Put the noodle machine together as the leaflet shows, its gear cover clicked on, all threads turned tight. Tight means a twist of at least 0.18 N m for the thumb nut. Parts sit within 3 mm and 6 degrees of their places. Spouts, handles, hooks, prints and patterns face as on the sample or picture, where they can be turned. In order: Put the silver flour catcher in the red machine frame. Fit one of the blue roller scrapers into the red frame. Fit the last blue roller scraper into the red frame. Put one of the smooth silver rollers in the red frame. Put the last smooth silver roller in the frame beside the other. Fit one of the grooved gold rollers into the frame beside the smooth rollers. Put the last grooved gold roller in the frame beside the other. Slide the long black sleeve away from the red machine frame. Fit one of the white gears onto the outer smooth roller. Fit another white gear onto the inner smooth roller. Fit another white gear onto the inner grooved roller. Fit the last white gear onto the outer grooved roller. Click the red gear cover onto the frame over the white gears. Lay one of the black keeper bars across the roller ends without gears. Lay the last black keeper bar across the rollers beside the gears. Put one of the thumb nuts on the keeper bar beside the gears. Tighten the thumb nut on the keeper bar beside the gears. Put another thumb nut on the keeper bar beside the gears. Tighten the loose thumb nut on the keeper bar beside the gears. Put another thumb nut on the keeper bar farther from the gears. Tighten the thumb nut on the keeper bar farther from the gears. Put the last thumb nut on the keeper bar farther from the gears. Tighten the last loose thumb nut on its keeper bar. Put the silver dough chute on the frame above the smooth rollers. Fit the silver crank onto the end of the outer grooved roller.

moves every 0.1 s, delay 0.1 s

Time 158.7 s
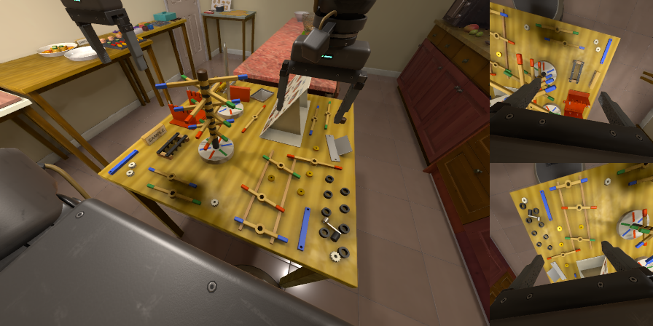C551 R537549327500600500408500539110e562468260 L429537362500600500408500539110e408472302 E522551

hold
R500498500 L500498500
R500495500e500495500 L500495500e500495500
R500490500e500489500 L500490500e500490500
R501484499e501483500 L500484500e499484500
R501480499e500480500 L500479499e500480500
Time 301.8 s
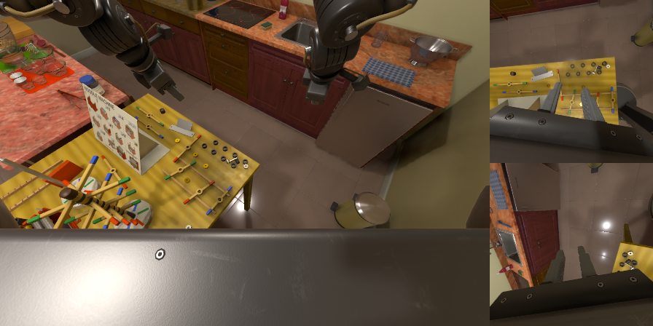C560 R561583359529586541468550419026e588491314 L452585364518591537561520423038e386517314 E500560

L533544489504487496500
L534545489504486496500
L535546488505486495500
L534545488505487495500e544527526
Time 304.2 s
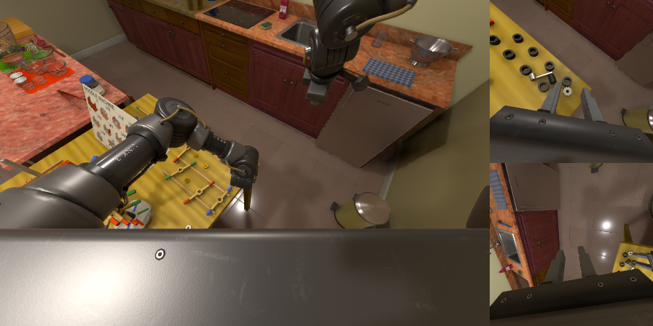C560 R561584359529586541468550419026e588491314 L505666349507571571599500489038e457577327 E500560

L500507502500494500500
L501514503500490500500
L501520505500487500500
L500525507500489500500e507525487
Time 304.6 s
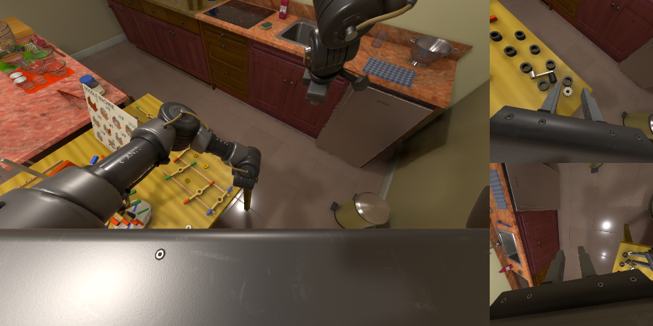C560 R561584359529586541468550419026e588491314 L506668350503571571600500496038e459581325 E500560

L499528508500493500500e499523490
L498527508e493519493
L498523508e496512495
L499515505e498506497
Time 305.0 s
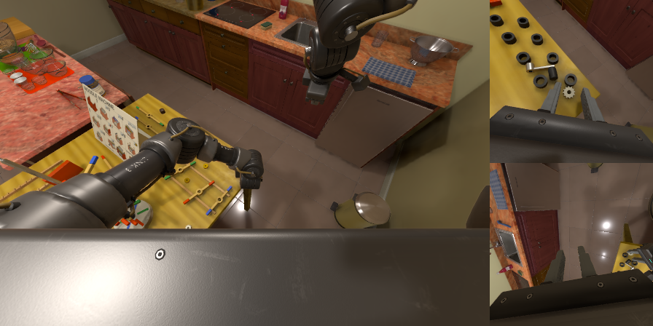C560 R561583359529586541468550419026e588491313 L505679353494571570600501507038e460590321 E500560

L500507502
hold
hold
hold
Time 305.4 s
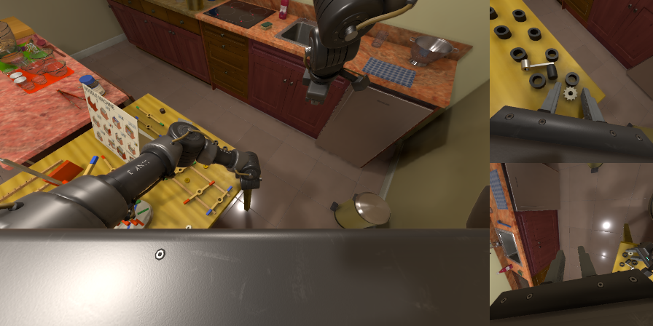C560 R561583359529586541467550419026e588491314 L505683354495571571600500507038e460591320 E500560

hold
hold
L500500500500500500462
hold
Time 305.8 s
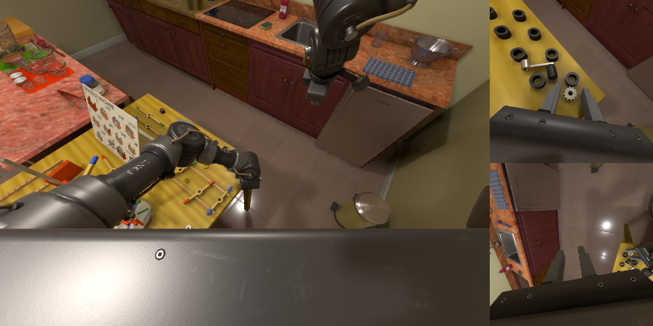C560 R561583359529586541468550419026e588491313 L505683354495571571600500507038e460591320 E500560

hold
hold
L500493500
L500481500
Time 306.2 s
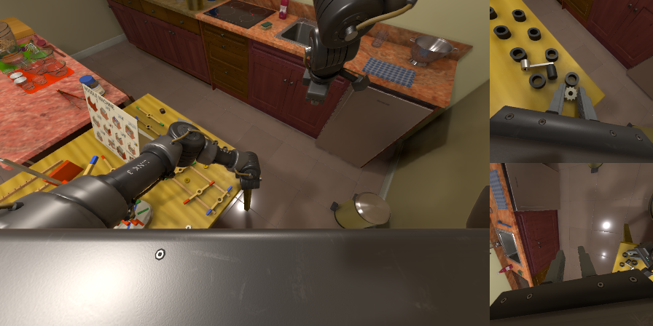C560 R561583359529586541468550419026e588491314 L505683354495571571600500507023e460591320 E500560

L496467501499500498500
L490457501496500497500
L482450504495499496500
L477447505494499495500e468464520
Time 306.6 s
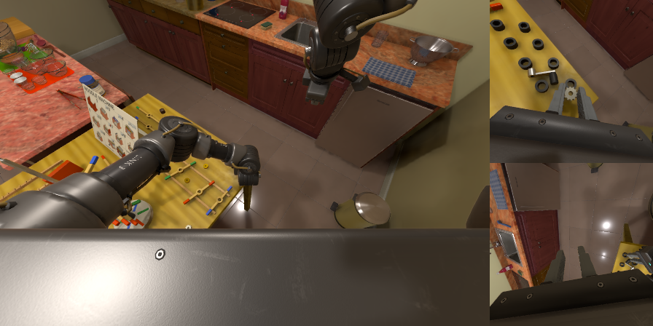C560 R561583359529586541467550419026e588491314 L503670354497573568600498507023e450585325 E500560

L473448506494499495500e472447523
L470448506494500496500e474431523
L469449505493499496500e473424518
L468449505493499496500e466427512
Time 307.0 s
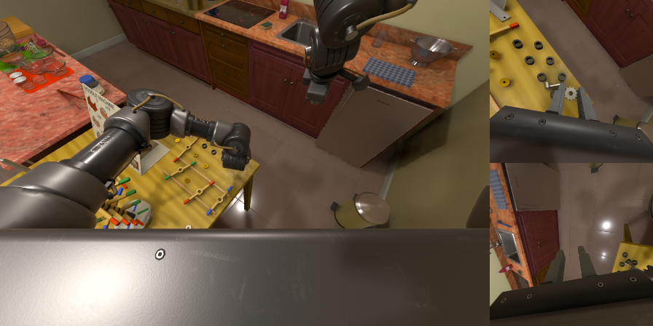C560 R561583359529586541468550419026e588491313 L495652356501577564599492507023e443570331 E500560

L467450505492499495500e454439503
L466451506492499495500e447450497
L466451506493499495500
L467451506493499496500
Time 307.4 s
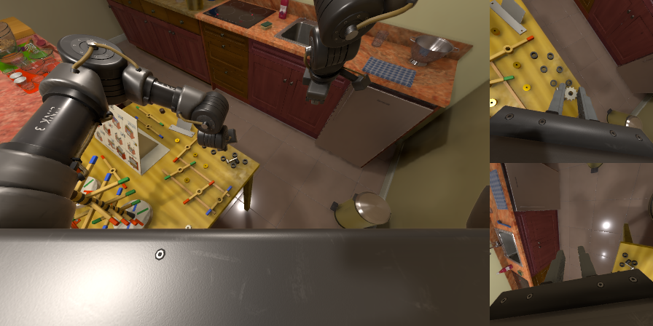C560 R561583359529586541468549419026e588491313 L481630359506583555599486510023e421541333 E500560

L467450506493500496500
L468449506493500495500
L468450505493499495500
L468450505493499496500
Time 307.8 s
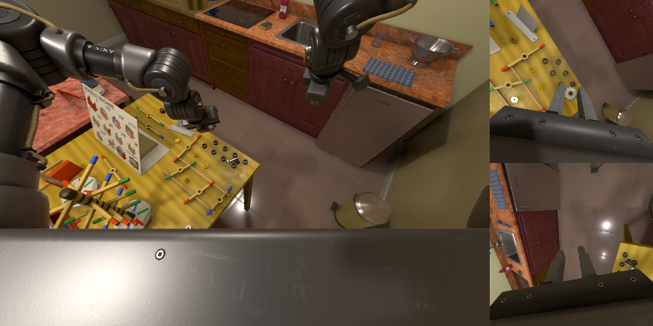C560 R561583359529586541467549419026e588491313 L468611361511587548598481512023e401528325 E500560

L469452506493499496500
L470454506494499496500e468474474
L474459505494499496500
L478464504495499497500
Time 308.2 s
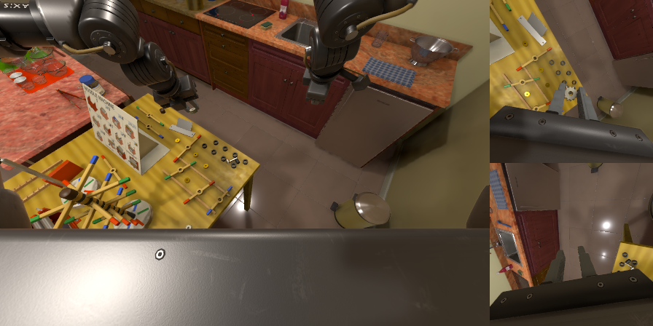C560 R561583359529586541468550419026e588491313 L456593363515590540596477515023e388518315 E500560

L482471503496500498500
L485477503497500499500e491487488
L490485502498500499500e495488491
L495493501
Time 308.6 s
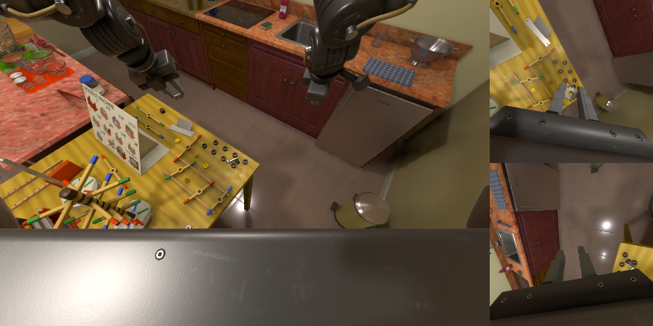C560 R561583359529586541468550419026e588491313 L450582365518592536595475516023e384515311 E500560

hold
hold
hold
B500500502
B502500509
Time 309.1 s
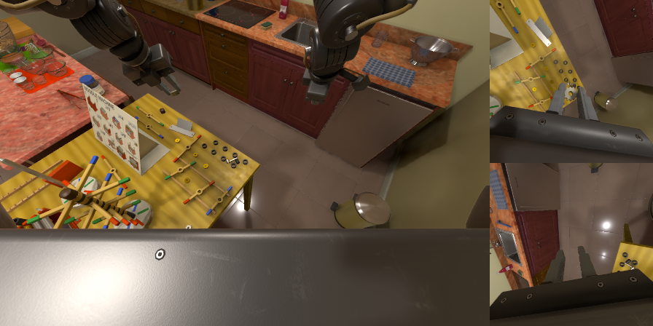C560 R561583359529586541468550419026e588491313 L448581365518592535595475517023e383513310 E500560

B504500519
B506500530
R497500501 B507500539
R497500501 L497501500 B509500548
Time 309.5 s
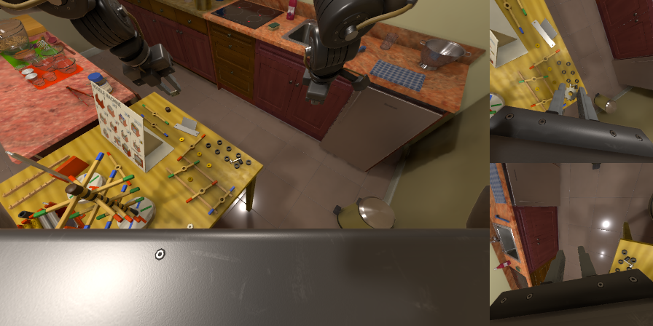C560 R560583359529586541467550419026e586491315 L448581365518592535595475517023e382513309 E500560

B511501556
B513501564
R499500500 B514501571
L499500500 B515501575
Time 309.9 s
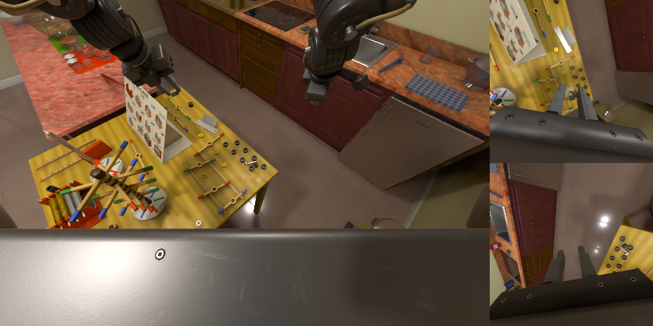C560 R560583359529586541468550419026e585491317 L448581365518592535595475517023e381513308 E500560

L498500500500499500500 B516501579
B517501583
R498499500 B516501585
B516501586
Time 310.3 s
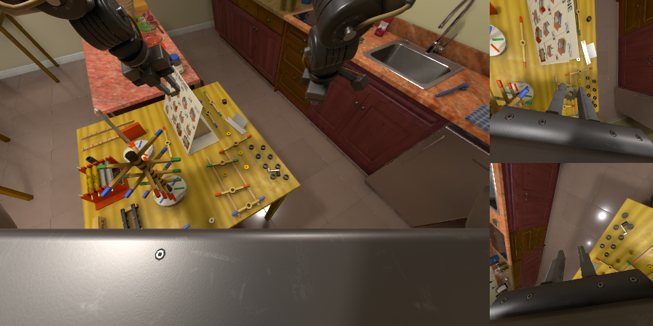C560 R560584359529586541468549419026e584491317 L448581365518592535595475518023e380513307 E500560

R499499499 B516501584
B517501582
B516501579
B515501574
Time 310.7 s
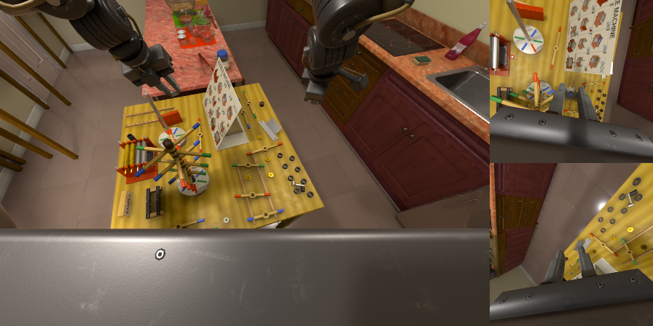C560 R560583359529586541468550419026e585491317 L448581365518592535595475517023e381513307 E500560

B513501568
B512501562
R501499498 B510501554
L501499499 B509501545
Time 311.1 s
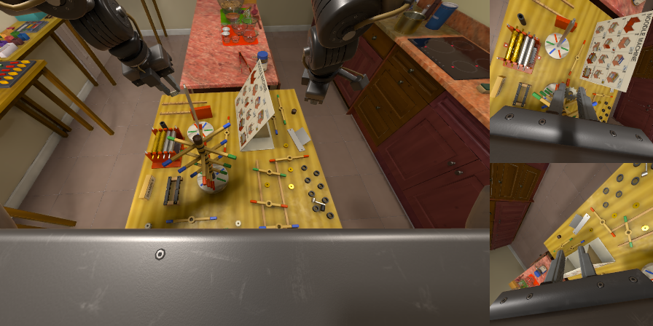C560 R560583359529586541468549419026e586491315 L448581365518592535595475517023e382513308 E500560

B507501536
R502500499 L503500500 B505501526
R503500499 B503500516
L503499500
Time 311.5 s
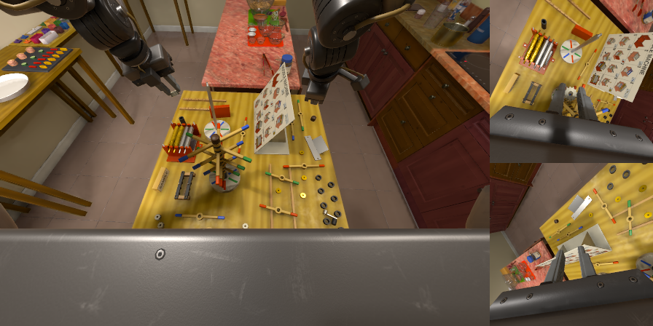C560 R560583359529586541468549419026e588491314 L448581365518592535595475517023e384513310 E500560

L502499499500501500500
R502500499 L502499499
hold
hold
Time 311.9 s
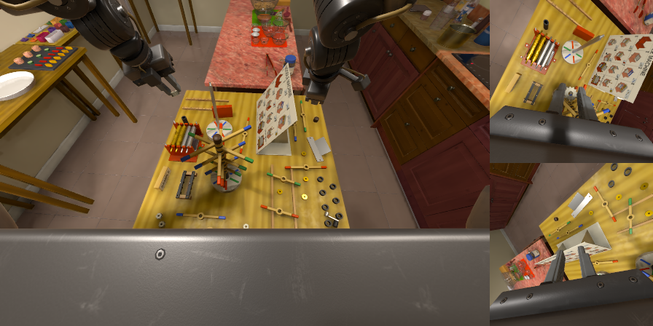C560 R561583359529586541467550419026e588491314 L448581365518592535595475517023e383513310 E500560

R499500500
hold
hold
hold
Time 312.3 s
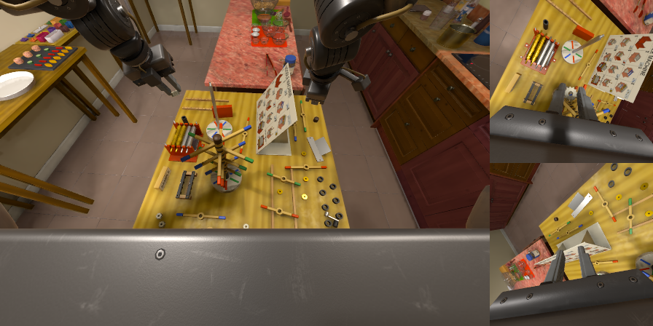C560 R561583359529586541468550419026e588491313 L449581365518592535595475517023e384513310 E500560

L499507498500493496500
L497515497499486492500
L495524496499479487500
L494528495498475484500
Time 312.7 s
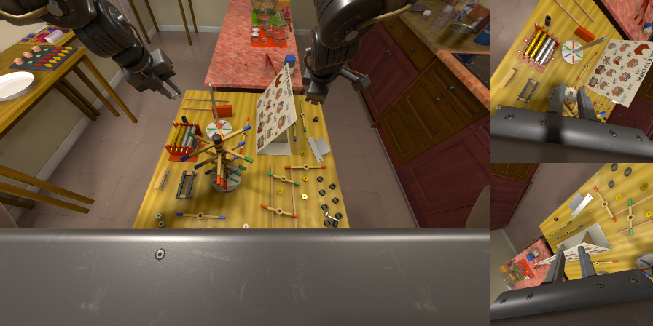C560 R561583359529586541467550419026e588491314 L448586364521590537589467532023e380518309 E500560

L494531494497472481500
L494532493497471480500
L494533493496471479500
L494533494495472479500e479531485
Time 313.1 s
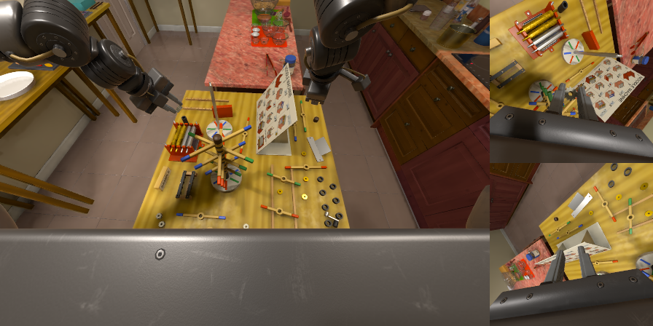C560 R561583359529586541468550419026e588491313 L445598362529586543559449562023e371531306 E500560

L494533494494472478500
L493533494494472478500
L493533493494473478500
L493532494493473478500
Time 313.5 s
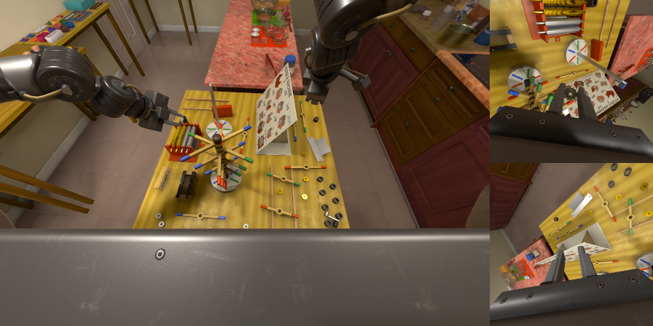C560 R561583359529586541468549419026e588491313 L443609360535581547522444580023e366540301 E500560

L494532493492474477500
L494532494492475476500
L494533494492475475500
L493532494491476475500
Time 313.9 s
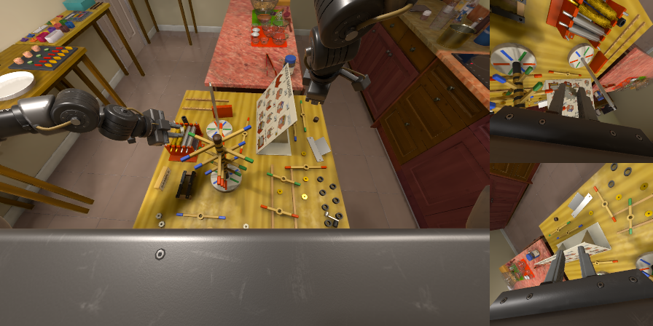C560 R561583359529586541468549419026e588491313 L440624358542573553471456585023e358555290 E500560

L493532493490477475500e491523479
L493532493490478475500e494521482
L494532494489478475500
L494532494488478474500
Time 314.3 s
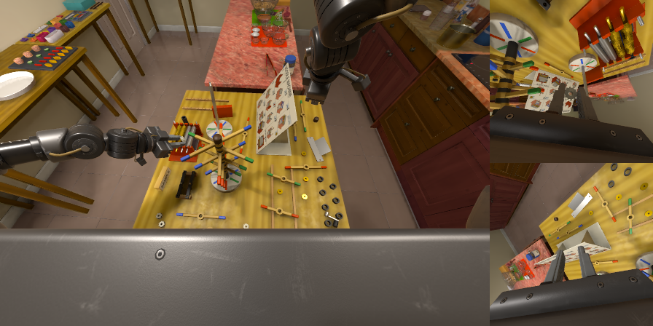C560 R561583359529586541468550419026e588491313 L438636355549566557435483574023e356564283 E500560

L494532494488479473500
L493533494488480473500
L493533495487481473500
L494533496486481473500
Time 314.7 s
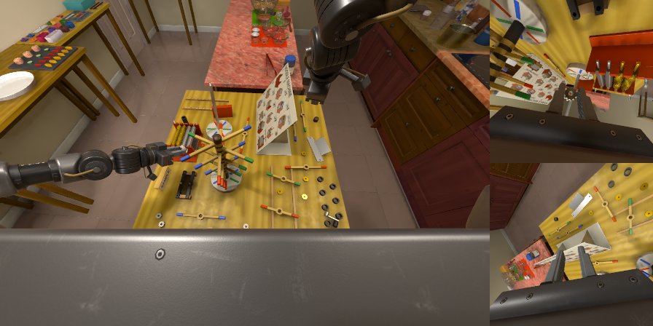C560 R561583359529586541468550419026e588491313 L435649353555557561418522553023e356574278 E500560

L494532497486482473500
L494532499486483473500
L494531501486485473500
L495529504487486474500e513526500
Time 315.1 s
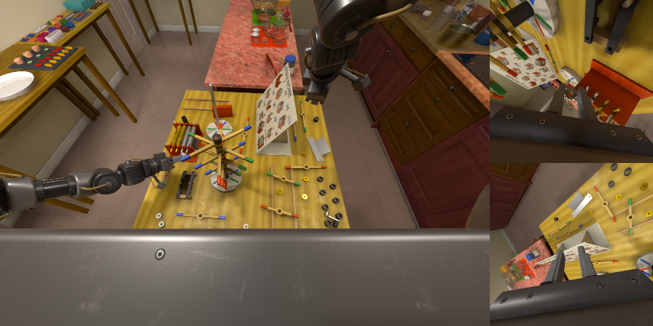C560 R561583359529586541468550419026e588491313 L433660352559550563422555530023e358581276 E500560

L496523508488488478500
L498517511490490482500
L500510515492493487500
L501505515495496491500
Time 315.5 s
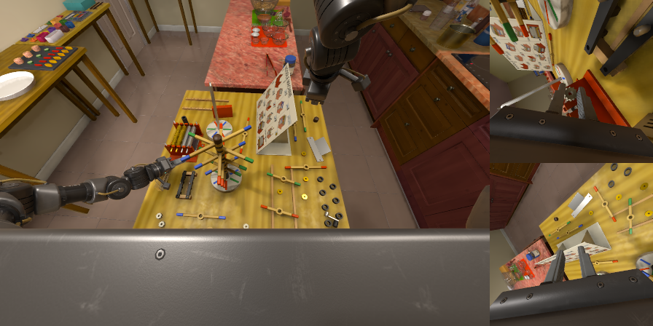C560 R561583359529586541468550419026e588491313 L432669356563542565440580507023e364592277 E500560

L500501511
hold
hold
hold
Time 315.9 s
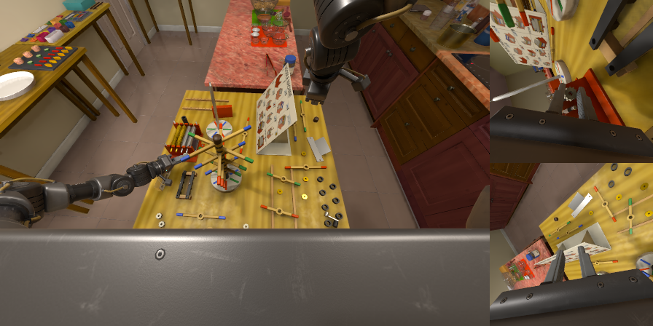C560 R561583359529586541468550419026e588491314 L432669359564541565443582505023e365593278 E500560

hold
L501500502
L501500505
L501500507
L500500506
L501500506
